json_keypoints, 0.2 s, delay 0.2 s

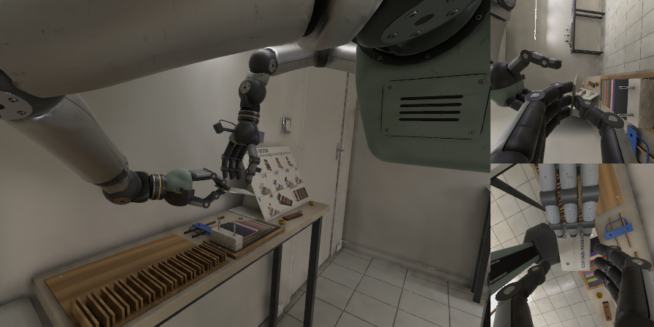R 457 -9 1038, -1 18 -98, 95 -31 -7, 68, tips 0 -44 145, 23 42 146, 0 42 146, -23 42 146. L 478 47 1007, -33 -94 -10, 3 10 -99, 0, tips 0 9 144, 23 -5 146, 0 -6 146, -23 -7 146. Base. Camera 28 496 1166, 63 -77 -14, -77 -64 5
{"right": {"points": [458.2, -29.7, 1156.4, 414.6, 5.0, 1041.3, 498.4, -22.2, 1035.3], "thumb": [0.0, -43.6, 144.7], "index": [23.0, 41.7, 146.1], "middle": [0.0, 42.4, 146.5], "ring": [-23.0, 42.0, 146.0]}, "left": {"points": [517.4, 159.5, 1019.3, 478.6, 47.7, 997.0, 478.0, 45.8, 1016.9], "thumb": [0.0, 8.8, 144.1], "index": [23.0, -5.4, 146.5], "middle": [0.0, -5.9, 146.3], "ring": [-23.0, -6.7, 145.9]}, "base": [0.0, 0.0, 0.000]}

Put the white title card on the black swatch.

{"right": {"points": [457.3, -29.7, 1143.5, 416.1, 8.2, 1028.5, 500.6, -19.0, 1023.6], "thumb": [0.0, -44.4, 144.7], "index": [23.0, 42.1, 146.2], "middle": [0.0, 42.2, 146.7]}, "left": {"points": [517.4, 159.7, 1019.4, 478.7, 47.9, 996.7, 478.1, 45.9, 1017.2], "thumb": [0.0, -12.1, 131.4], "index": [23.0, 6.5, 141.0], "middle": [0.0, 7.1, 140.3], "ring": [-23.0, 3.8, 140.9]}}
